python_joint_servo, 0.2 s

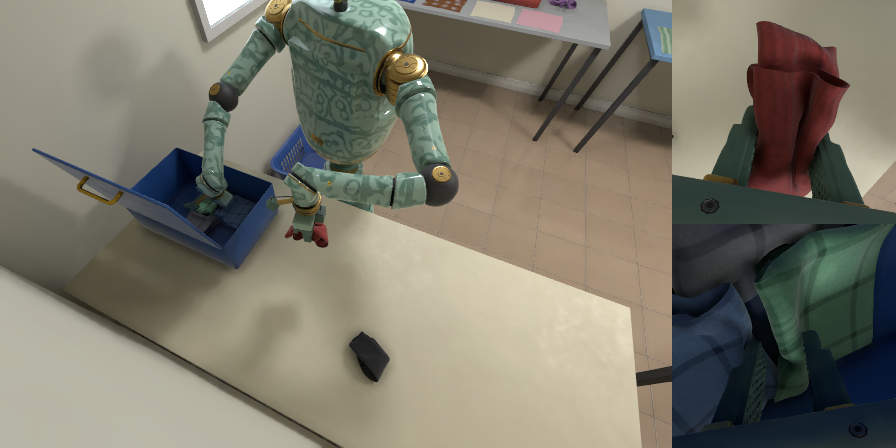R joints 64 8 -92 50 89 -107 66, 505 -178 43, -6 -43 -90, 31 -87 39, 28. L joints 77 56 -81 111 114 -107 32, 427 264 233, 0 0 -100, -84 -55 0, 33. Torso joints 409. Base. Camera 714 635 960, -41 -38 -83, -70 71 1
right.servo_j([1.121, 0.147, -1.600, 0.877, 1.558, -1.867, 1.155])
right.gripper.move(0.028)
left.servo_j([1.345, 0.971, -1.418, 1.936, 1.982, -1.869, 0.557])
left.gripper.move(0.033)
torso.move(0.409)
base.move(0.000, 0.000, 0.000)

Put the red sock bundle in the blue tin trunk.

right.servo_j([1.120, 0.128, -1.600, 0.882, 1.567, -1.887, 1.186])
